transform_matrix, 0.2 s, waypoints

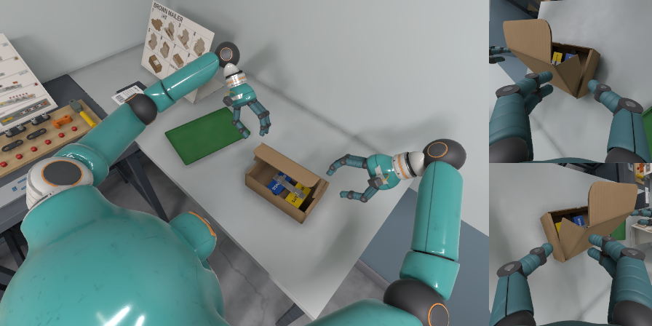R 521 -178 179, -24 62 -75, 21 79 58, 53, tips 0 -36 145, 12 35 146, -12 35 146. L 513 112 180, -20 -63 -75, -24 78 -59, 54, tips 0 36 146, 12 -35 146, -12 -35 147. Base. Camera 58 -219 759, 47 38 -80, 65 -76 2
right matrix: -0.947 0.208 -0.244 0.521 0.014 0.788 0.616 -0.178 0.321 0.580 -0.749 0.179; gripper: 0.053; thumb: 0.000 -0.036 0.145; index: 0.012 0.035 0.146; middle: -0.012 0.035 0.146
left matrix: -0.951 -0.236 -0.199 0.513 -0.061 0.775 -0.629 0.112 0.303 -0.586 -0.752 0.180; gripper: 0.054; thumb: 0.000 0.036 0.146; index: 0.012 -0.035 0.146; middle: -0.012 -0.035 0.147
base: 0.000 0.000 0.000

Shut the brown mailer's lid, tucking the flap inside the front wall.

right matrix: -0.948 0.207 -0.243 0.521 0.015 0.789 0.614 -0.178 0.319 0.579 -0.751 0.178; gripper: 0.054
left matrix: -0.952 -0.234 -0.198 0.513 -0.061 0.777 -0.627 0.112 0.301 -0.585 -0.753 0.179; middle: -0.012 -0.035 0.146
